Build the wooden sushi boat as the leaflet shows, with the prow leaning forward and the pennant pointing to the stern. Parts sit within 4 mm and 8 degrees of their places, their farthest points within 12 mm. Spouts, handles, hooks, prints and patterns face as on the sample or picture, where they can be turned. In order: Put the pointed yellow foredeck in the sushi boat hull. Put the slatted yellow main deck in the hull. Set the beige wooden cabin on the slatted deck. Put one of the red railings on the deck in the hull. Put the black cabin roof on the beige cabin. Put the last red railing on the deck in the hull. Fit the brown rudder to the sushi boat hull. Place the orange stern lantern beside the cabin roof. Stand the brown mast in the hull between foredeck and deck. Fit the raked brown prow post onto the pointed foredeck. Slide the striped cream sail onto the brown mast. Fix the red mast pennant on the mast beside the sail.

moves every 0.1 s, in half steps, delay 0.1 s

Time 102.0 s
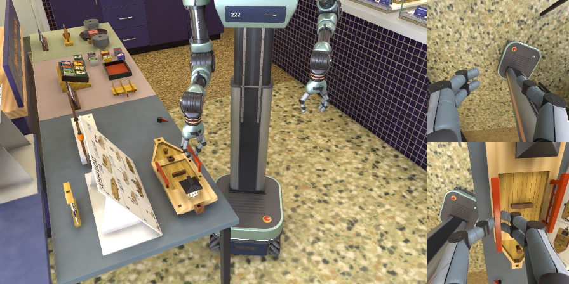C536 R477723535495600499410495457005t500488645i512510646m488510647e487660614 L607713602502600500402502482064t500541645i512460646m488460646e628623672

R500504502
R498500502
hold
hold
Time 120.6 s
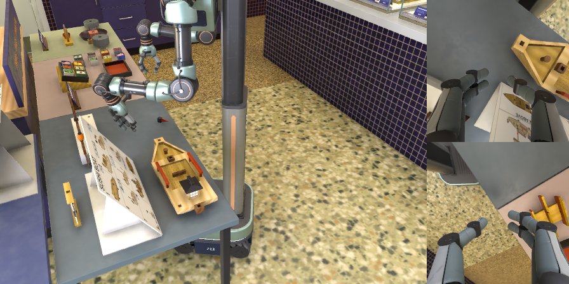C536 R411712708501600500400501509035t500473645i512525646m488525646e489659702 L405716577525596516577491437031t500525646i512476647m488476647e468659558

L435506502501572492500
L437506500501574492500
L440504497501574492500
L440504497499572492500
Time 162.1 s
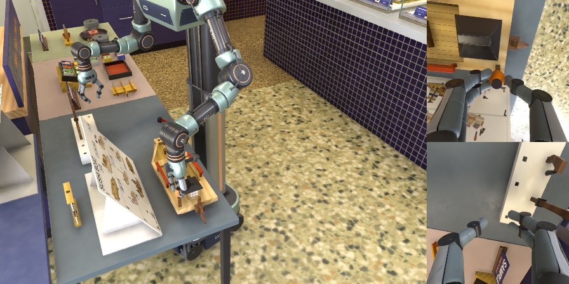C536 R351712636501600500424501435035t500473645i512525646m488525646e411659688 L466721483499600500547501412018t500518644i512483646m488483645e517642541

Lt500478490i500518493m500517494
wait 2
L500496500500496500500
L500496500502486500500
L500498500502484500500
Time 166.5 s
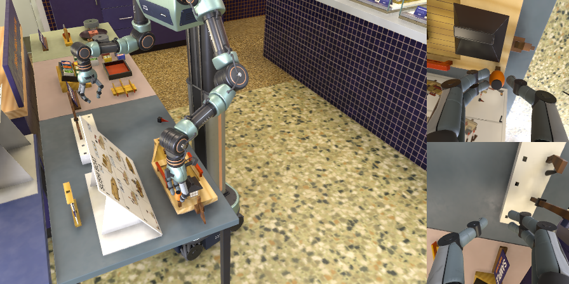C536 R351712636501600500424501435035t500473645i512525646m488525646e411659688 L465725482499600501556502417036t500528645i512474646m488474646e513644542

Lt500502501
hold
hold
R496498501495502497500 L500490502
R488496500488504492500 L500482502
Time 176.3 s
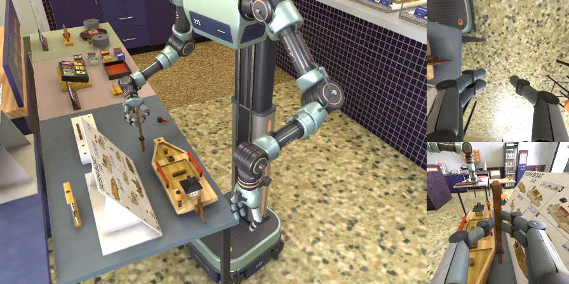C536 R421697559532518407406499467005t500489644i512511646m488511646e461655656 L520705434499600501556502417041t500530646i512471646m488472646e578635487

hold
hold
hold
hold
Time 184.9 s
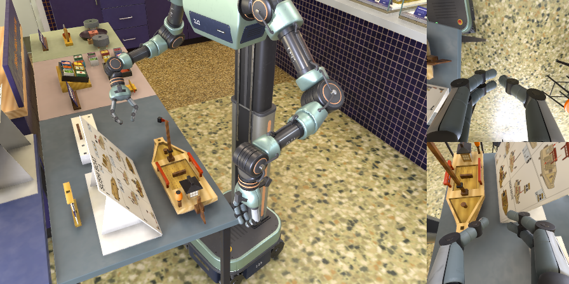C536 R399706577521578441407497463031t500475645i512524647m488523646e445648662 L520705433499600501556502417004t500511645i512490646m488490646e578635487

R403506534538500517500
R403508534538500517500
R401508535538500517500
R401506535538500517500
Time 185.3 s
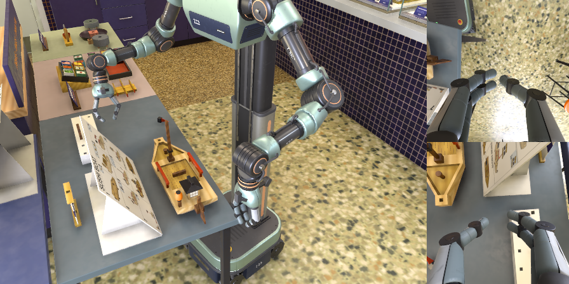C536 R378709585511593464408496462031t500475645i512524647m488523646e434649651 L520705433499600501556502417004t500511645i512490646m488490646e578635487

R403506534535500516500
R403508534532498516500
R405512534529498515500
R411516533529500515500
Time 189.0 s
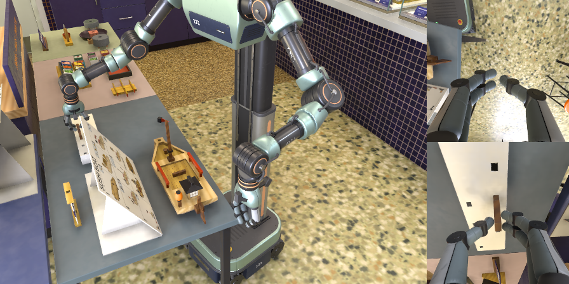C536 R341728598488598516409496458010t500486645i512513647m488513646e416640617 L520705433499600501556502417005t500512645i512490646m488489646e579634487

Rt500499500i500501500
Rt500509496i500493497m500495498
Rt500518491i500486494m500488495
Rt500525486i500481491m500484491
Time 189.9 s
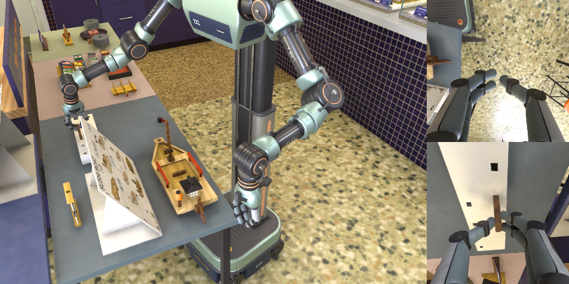C536 R341728598488598516409496458005t500489645i512511646m488511646e416640617 L520705433499600501556502417005t500512645i512490646m488489646e579634487

R502478502
R500464502
R503458504500502500500
R507450503500504500500
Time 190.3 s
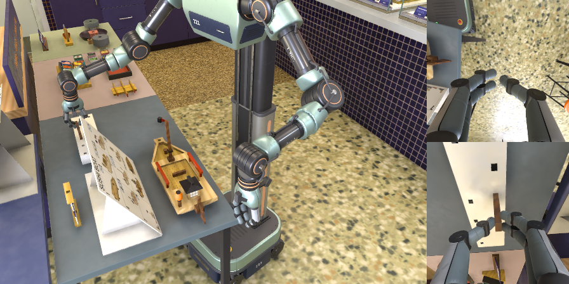C536 R341722598488598516409496458005t500489645i512511646m488511646e418642620 L520705433499600501556502417005t500512645i512490646m488489646e579634487

R514448499500506500500
R530454498500510500500
R548468497500512500500
R557486498500510500500
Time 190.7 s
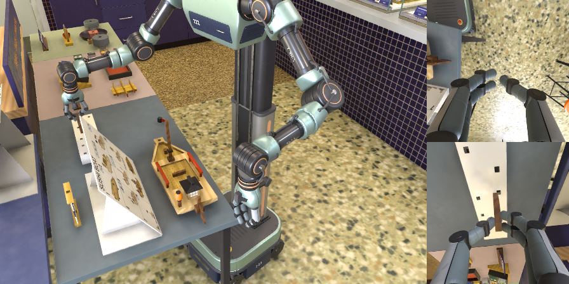C536 R347713597489598517407495464005t500489645i512511646m488511646e423646626 L520705433499600501556502417005t500512645i512490646m488489646e579634487

R556500496500510498500
R540512499500508498500
R520518498500506500500
R506512501
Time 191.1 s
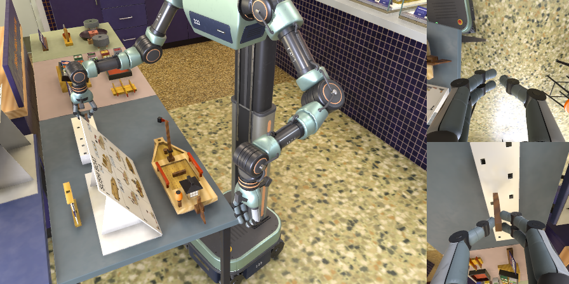C536 R355714596490598518405496469005t500489645i512511646m488511646e428650628 L521705433498600501556502417005t500512645i512490646m488489646e578634487

hold
hold
hold
hold
hold
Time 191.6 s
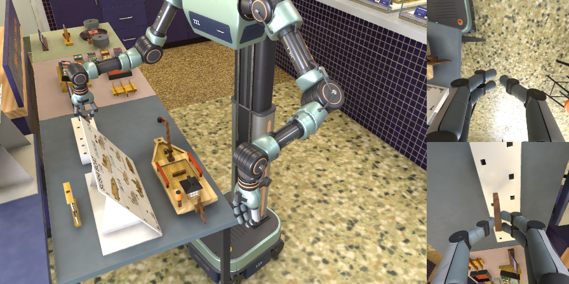C536 R355715596490598518405496470005t500489645i512511646m488511646e429650628 L520705433499600501556502417005t500512645i512490646m488489646e578634487

hold
hold
R498498502
hold
hold
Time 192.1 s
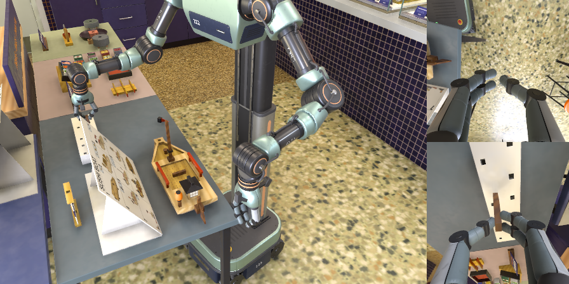C536 R355715596490598518405496470005t500489645i512511646m488511646e428650627 L520705433499600501556502417005t500512645i512490646m488489646e578634487

Rm500482491
B498504500
B491514500
R504498501 B483528500
B477538500
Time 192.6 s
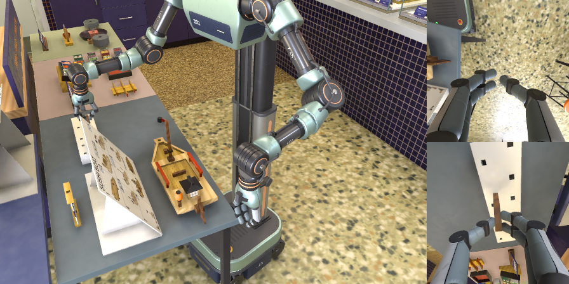C536 R357716595491598518405496470005t500489645i512511646m488511646e434650626 L523705433499600501556501417005t500512645i512490646m488489646e585634485

B477539500
B481533500
B489518500
hold
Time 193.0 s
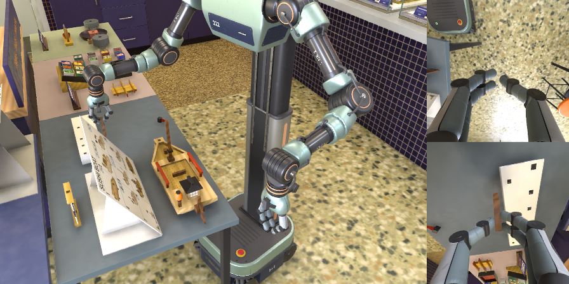C536 R377714588489598518405495470005t500489645i512511646m488511646e449650620 L543706425498600501556502417005t500512645i512490646m488489646e599634480

R479512510
hold
hold
hold
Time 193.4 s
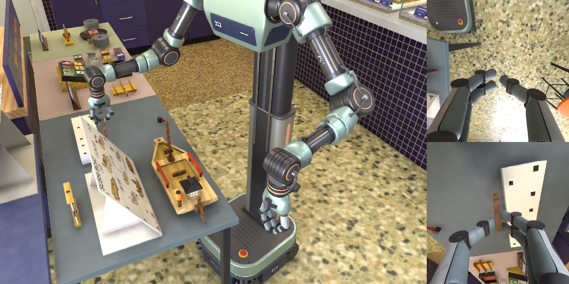C536 R373716590491598518405496470005t500489645i512511646m488511646e448650621 L538705427499600501556501417005t500512645i512490646m488489646e598635480

hold
hold
hold
hold
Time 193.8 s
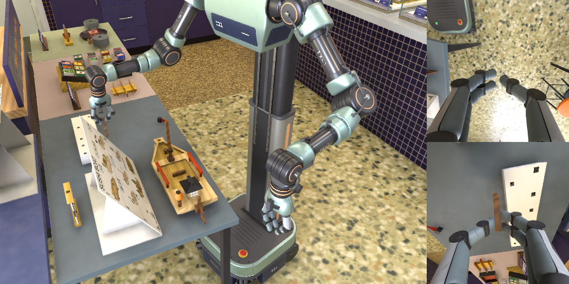C536 R376714589489598518405495470005t500489645i512511646m488511646e448650620 L541705426498600501556502417005t500512645i512490646m488489646e598634480

hold
R509498502 L494498511502500500500
R525496502 L489500518504500501500
R543496500500498500500 L474500535507500505500
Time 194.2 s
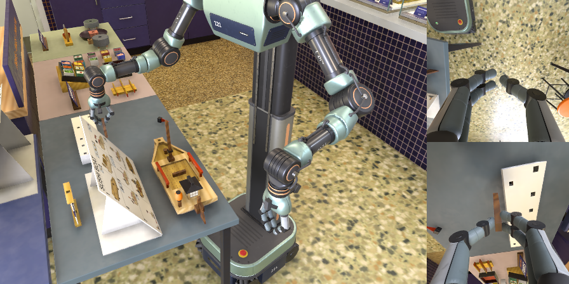C536 R375715589490598518405496470005t500489645i512511646m488511646e450651621 L539705427499600502556502417005t500512645i512490646m488489646e597635480

R557494500500496500500 L459500550511500506500
R577496500502494502500 L439502568514500508500
R590498502502494502500 L429504578518500507500
R600496500502494500500 L424504585518500509500
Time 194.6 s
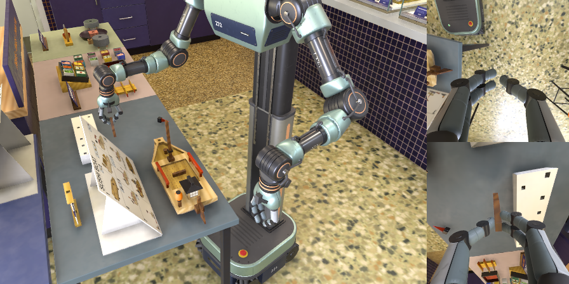C536 R389714589488598518406495467005t500489645i512511646m488511646e462656626 L529706439494599510556512418005t500512645i512490646m488489646e591642485

R602494499502494500500 L424504583518500509500
R606496499502494500500 L424504583520500508500
R606498499500494500500 L424504585520500508500
R602498499500494500500 L424504585520500508500
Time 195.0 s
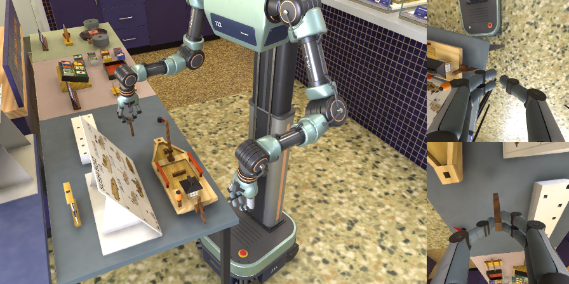C536 R410714588487597519407495462005t500489645i512511646m488511646e481660629 L513707456488596524554526420005t500512645i512490646m488489646e580651494

R596500500 L424506585520500508500
R584506501502496500500 L424506583518500509500
R565510500502494502500 L426504583518500509500
R543512500502494502500 L424504583518500509500
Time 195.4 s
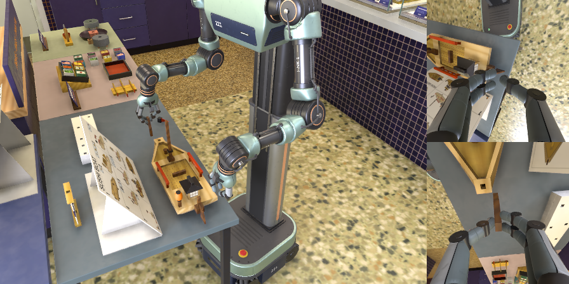C536 R428714588486597519409495459005t500489645i512511646m488511646e500659627 L497709474483592536552540425005t500512645i512490646m488489646e567657505

R522512500502496500500 L424506583516500507500
R508508501 L424510585514500508500
Rt500522489i500480491 L430512580514500508500
L443516566516500507500
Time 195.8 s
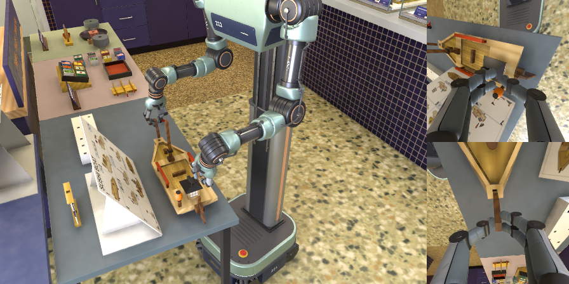C536 R432716588485597520410495457005t500489645i512511646m488511646e504659625 L481710491478586547550551430005t500512645i512490646m488489646e554659516

L460518546516500507500
L480518524512500508500
L494518509509500506500
L502516502
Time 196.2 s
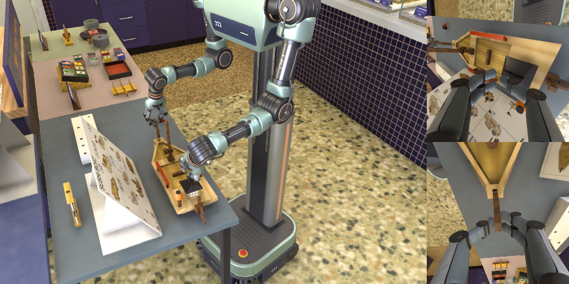C536 R432716588486597520410495457005t500488645i512511646m488511646e503659626 L473714500474580555547560435005t500512645i512490646m488489646e550659517

L502516500
L500514502
L500512502
hold
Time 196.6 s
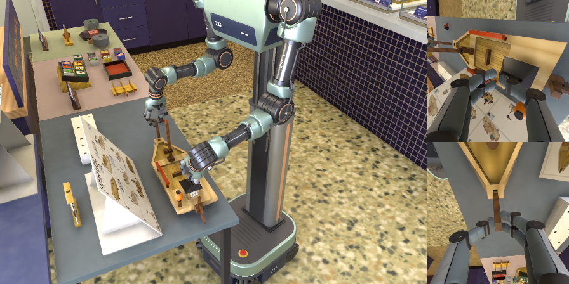C536 R433716588486597520410495457005t500488645i512511646m488511646e503659626 L473717500474579556547561436002t500509644i512490646m488489646e550658517

Lt500504502
Lt500506503
Lt500507503
Lt500508503
Lt500509503
Lt500510504
R502500500 Lt500510504
Lt500511504
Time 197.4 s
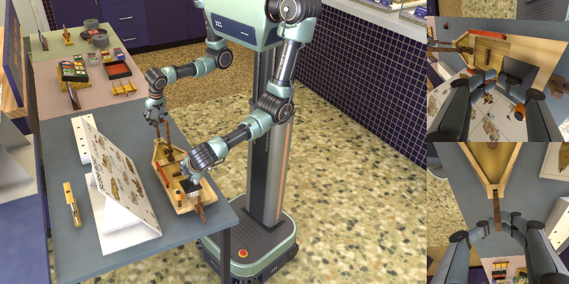C536 R433717588486597520410495457005t500488645i512511646m488511646e503659625 L473717500473579556546561436001t500508644i512490646m488489646e550658517

Lt500512504
hold
Lt500513505
R502500500 Lt500513505
R502502498498500500500 Lt500514505
R502506498 Lt500514505
R502508500498500500500 Lt500514505
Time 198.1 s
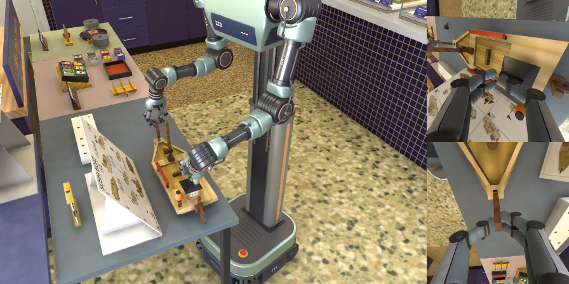C536 R433717587485597519410495457005t500488645i512511646m488511646e504659625 L473717500473579556546561436003t500509644i512490646m488489646e549658517

R502508500 Lt500515505
R502508500
R502508500 Lt500515505
R502508500 Lt500516505
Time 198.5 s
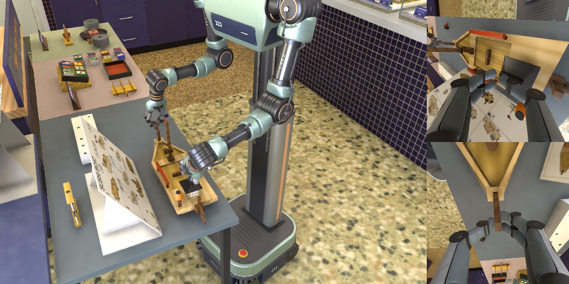C536 R433719587485597518410494457005t500488645i512511646m488511646e504659626 L473717500473579556546561436003t500510645i512490646m488489646e549658517

R500508500
R500510500
R500512498 Lt500517505
R502510498500500498500
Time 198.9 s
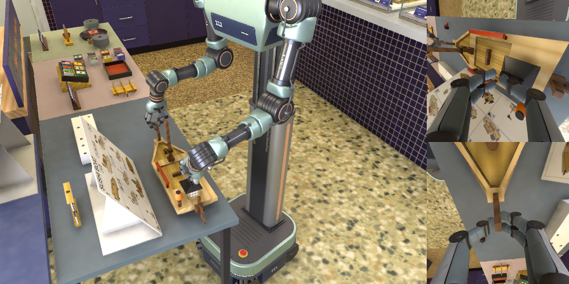C536 R433721587485597518410494457005t500488645i512511646m488511646e503659626 L473717500473578556546561436003t500510645i512490646m488489646e549658516

R500498500500500500500 L500500500500500500500
R502498500500500500500
hold
hold
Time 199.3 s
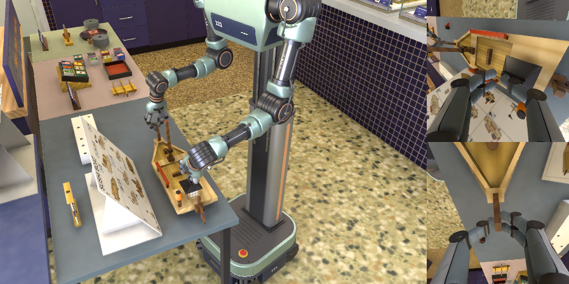C536 R433721587485597518410494457005t500488645i512510646m488511646e504659626 L473716500473578556546562436006t500513646i512490646m488489646e549658517

Lt500513503
Lt500512503
hold
R502500500 L504508497t500511503
R502502500 L504512497t500510503
R502506500
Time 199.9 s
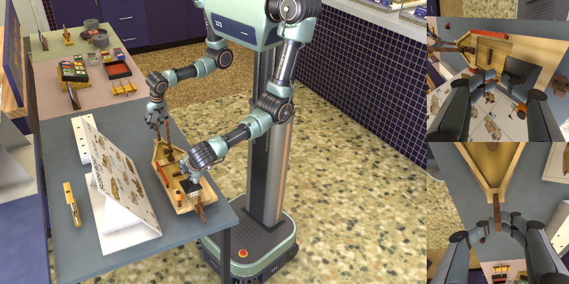C536 R433721587485597518410494457005t500488645i512510646m488511646e504659626 L473716500473578556546562436006t500512645i512490646m488489646e549658516

R502510500 Lt500511504
R502514500
R502518500500500498500 Lt500511504
R504518499
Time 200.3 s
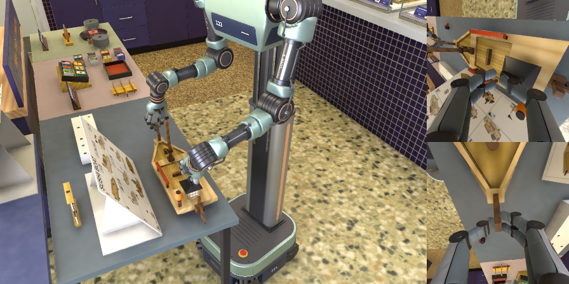C536 R433722587485597518410494457005t500488645i512510646m488511646e503659626 L473717500473578556546562436004t500511645i512490646m488489646e549658516

R504518499
R504520499
R504520499
R504518499
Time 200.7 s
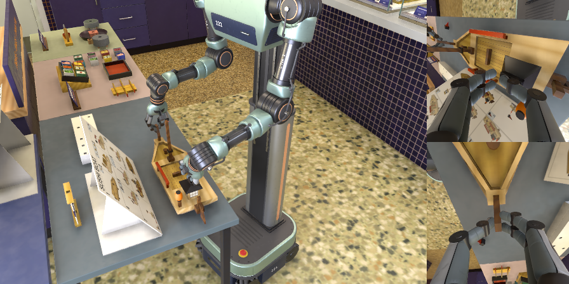C536 R433724587485597518410494457005t500488645i512511646m488511646e503659626 L473717500473578556546562436004t500511645i512490646m488489646e549658516

R504518499
R504518499
R504518499
R504520501
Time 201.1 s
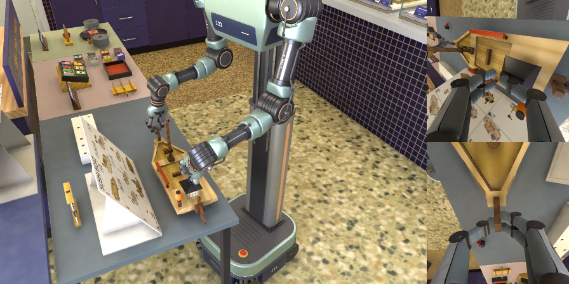C536 R433726587485597518410494457005t500488645i512511646m488510645e503659626 L473717500473578556546562436004t500511645i512490646m488489646e549658516

R502518502
hold
hold
R502506498 L502504500
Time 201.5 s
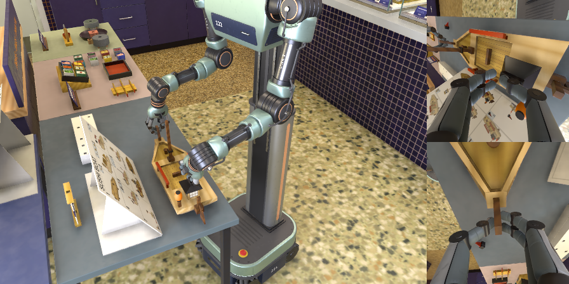C536 R433727588485597518410494457005t500488645i512511646m488511645e503659626 L473717500473578556546562436004t500511645i512490646m488489646e549658516

R500500498t500517492i500485493m500487494 L502500500
R500500498t500506497i500495498m500495498 Lt500511504
Rt500499500i500501500m500501500
R500500500t500498500i500502500m500502500
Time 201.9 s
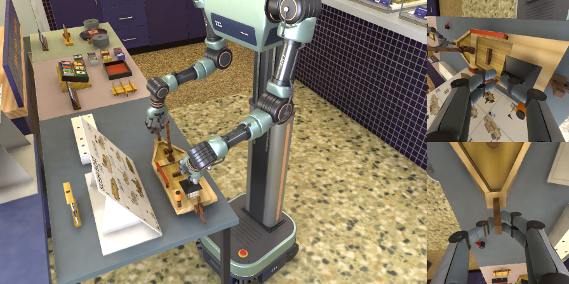C536 R433727587486597518410495457007t500487645i512511647m488511646e503659626 L473716500473578556546562436006t500512646i512490646m488489646e549658516

Rt500497500i500503500m500503500 Lt500509503
Rt500496500i500504500m500504500
Rt500494500i500507500m500507501 Lt500508503
Rm500505501
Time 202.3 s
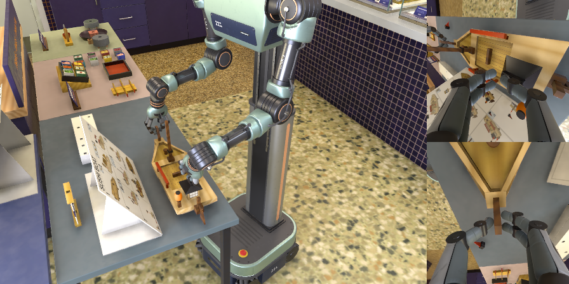C536 R433727587486597518410495457016t500483645i512515647m488516646e503659626 L473716500473578556546562436006t500512646i512490646m488489646e549658516

Ri500504500
Lt500507502
Rm500501500
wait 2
R502490500 L505496503
R502480500 L505486503t500506502
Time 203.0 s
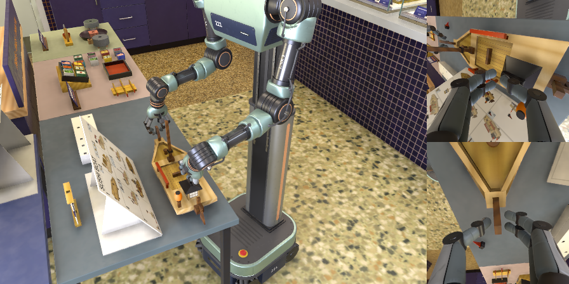C536 R433727587486597518410495457023t500480645i512519647m488519646e503659626 L473716499473578556546562436006t500512646i512490646m488489646e550658517

R502468502 L504472501t500505502
R502460502 L504462501498502498500t500500501
R500452500495506497500 L508464499487508494500t500495498
R493446497490512492500t500496500i500504500m500504500 L515470493476514490500t500494498
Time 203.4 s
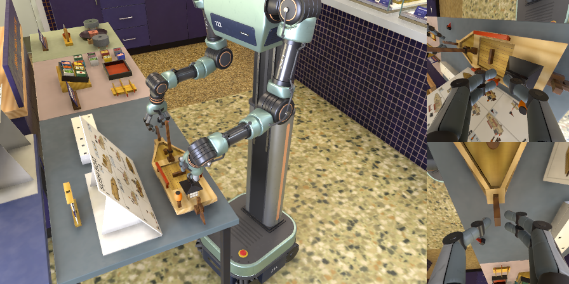C536 R433720587486597518410495457023t500480645i512519647m488519646e503659627 L473711499474580555546560434011t500517648i512490646m488489646e550659518

R482444489486516490500t500488500i500512500m500512500 L530474484471518487500
R472450483484518489500 L544476475469518487500
R467464478484518489500 L562478464467518488500
R469482477484516491500 L575482457468518490500
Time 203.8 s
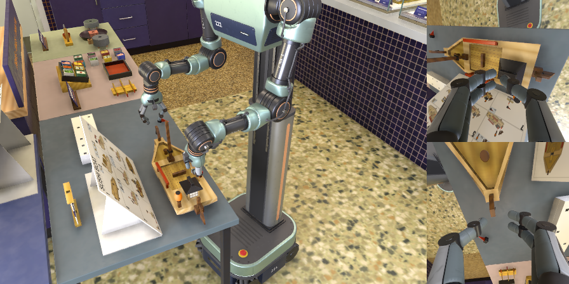C536 R429710584494599509405497469042t500469645i512529647m488529647e491660630 L480706495487591539541541419005t500512646i512490646m488489646e550659522

R481498483486514492500 L579486455468520492500
R493508493491510496500 L572492458466520494500
R500508498495506497500 L557500469466518494500
L539506481468518494500
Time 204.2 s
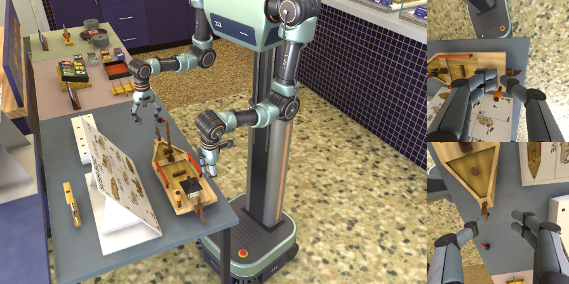C536 R425710581500600501403500478046t500468645i512531647m488531647e484659633 L496704485496598517531518407005t500512646i512490646m488489646e559660526

R500500502498500500500 L521510492473514497500
L508510499481510497500
L504506499489506498500
hold
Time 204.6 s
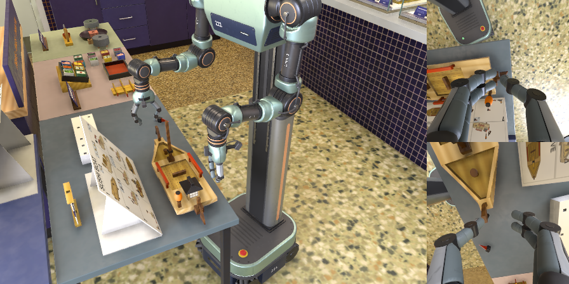C536 R425710581500600500402500478046t500468645i512531647m488531647e484659633 L499706483499600501522501402005t500512646i512490646m488489646e560660533

hold
hold
hold
hold
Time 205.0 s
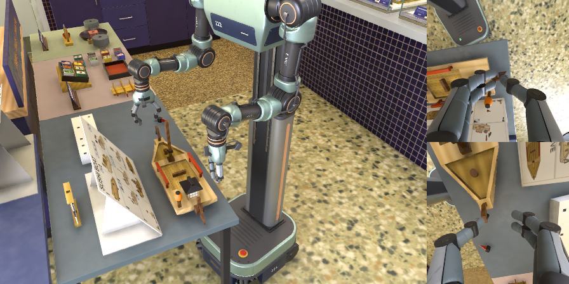C536 R425710581500600500402500478046t500468645i512531647m488531647e484659634 L500706483500600500522500402005t500512646i512490646m488489646e560660534

B501500503
B504499513
R502498500 B509498528
B514498544
